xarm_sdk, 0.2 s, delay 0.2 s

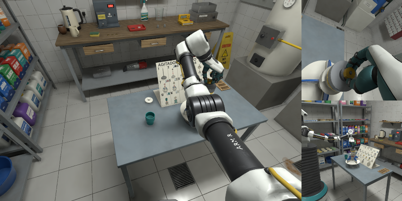R 559 -495 303, -1 0 -100, -40 -92 1, 18, tips 9 30 124, 24 63 126, 7 64 125, -10 43 56, -22 42 51. Base. Head -18 42. Camera 87 -30 733, 68 -23 -70, -31 -95 1
arm.set_servo_cartesian([558.9, -495.5, 303.4, 179.6, 0.2, -23.3])
arm.set_gripper_position(163)
arm.move_thumb(9.1, 30.2, 123.5)
arm.move_index(23.6, 63.5, 125.6)
arm.move_middle(6.6, 63.9, 125.1)
arm.move_ring(-10.0, 42.8, 55.6)
arm.move_little(-22.0, 41.9, 50.8)
base.move(0.0, 0.0, 0.0)
head.move(-17.9, 42.1)

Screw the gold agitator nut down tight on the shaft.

arm.set_servo_cartesian([562.8, -494.1, 304.0, 180.0, 0.3, -23.4])
arm.set_gripper_position(257)
arm.move_thumb(9.9, 23.4, 123.7)
arm.move_index(24.4, 69.7, 125.8)
arm.move_middle(4.4, 70.2, 125.8)
arm.move_ring(-10.1, 42.6, 55.7)
arm.move_little(-21.7, 41.8, 50.8)
base.move(0.1, -0.1, 0.0)
